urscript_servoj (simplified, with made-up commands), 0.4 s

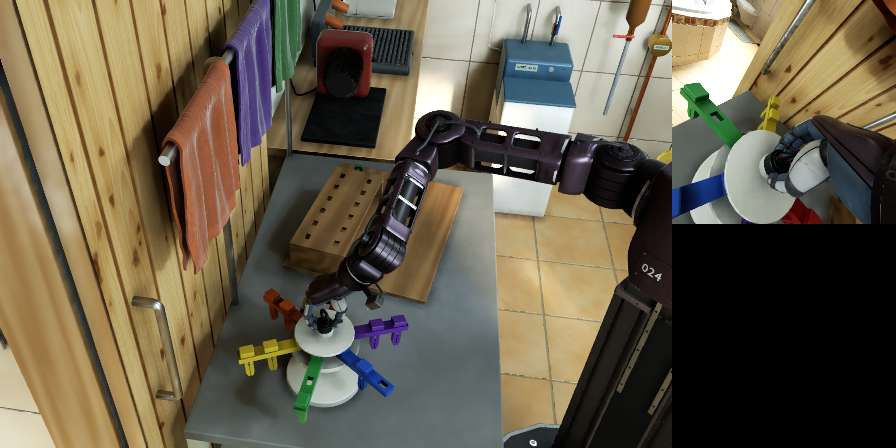R joints 87 70 -104 97 48 -68 88, 511 -412 155, -1 1 -100, 69 -72 -1, 22, tips 11 21 104, 20 56 105, 6 55 105, -9 35 48, -18 34 43. Torso joints 753. Base. Camera 1052 212 1093, -51 -57 -65, -75 66 2
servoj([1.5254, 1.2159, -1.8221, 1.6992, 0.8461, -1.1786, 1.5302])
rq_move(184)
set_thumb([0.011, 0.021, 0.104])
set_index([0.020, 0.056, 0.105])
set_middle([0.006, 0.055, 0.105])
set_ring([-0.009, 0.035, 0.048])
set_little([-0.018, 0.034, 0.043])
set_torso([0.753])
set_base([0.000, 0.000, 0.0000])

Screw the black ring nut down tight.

servoj([1.7540, 0.9359, -2.1923, 1.4930, 1.1380, -1.4249, 2.1528])
rq_move(231)
set_thumb([0.017, 0.036, 0.100])
set_index([0.019, 0.048, 0.103])
set_middle([0.005, 0.047, 0.102])
set_ring([-0.009, 0.036, 0.046])
set_little([-0.018, 0.035, 0.042])
set_torso([0.755])
set_base([0.000, 0.000, 0.0003])
